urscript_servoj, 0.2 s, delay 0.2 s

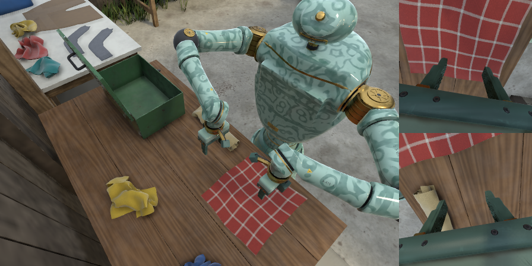R joints 118 20 -110 102 -102 87 -37, 473 -59 123, 0 0 -100, 100 -3 0, 70. L joints 101 49 -90 120 125 -109 15, 439 197 117, -1 1 -100, -100 2 1, 65. Torso joints 254. Base. Camera 803 289 863, -36 -47 -81, -78 63 -2
servoj([2.0602, 0.3495, -1.9278, 1.7784, -1.7853, 1.5155, -0.6385]) # right
rq_move(92) # right
servoj([1.7571, 0.8538, -1.5783, 2.0896, 2.1760, -1.9082, 0.2594]) # left
rq_move(104) # left
set_torso([0.254])
set_base([0.000, 0.000, 0.0000])

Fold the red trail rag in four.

servoj([2.0603, 0.3552, -1.9282, 1.7824, -1.7858, 1.5136, -0.6393]) # right
servoj([1.7594, 0.8483, -1.5799, 2.0888, 2.1777, -1.9097, 0.2649]) # left
set_base([0.011, 0.086, 0.0031])
